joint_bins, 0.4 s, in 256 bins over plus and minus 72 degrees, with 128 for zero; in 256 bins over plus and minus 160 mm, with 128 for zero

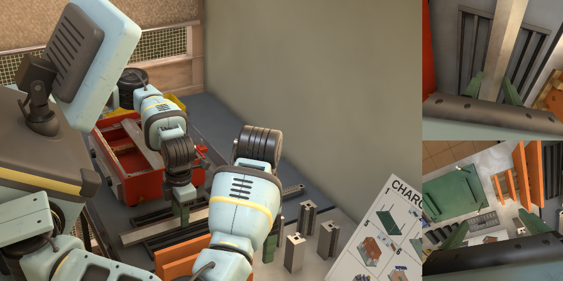R joints 129 56 -69 104 -79 115 -129, 476 -318 242, 0 0 -100, 0 100 0, 110. L joints 123 18 -97 107 89 -83 -86, 435 22 38, 0 0 -100, 9 -100 0, 44. Torso joints 346. Base. Camera 107 -1007 943, 32 79 -53, 93 -37 0

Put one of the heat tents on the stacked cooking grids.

128 128 128 128 128 128 128 255 128 128 129 128 129 127 128 129 128 128 128 128
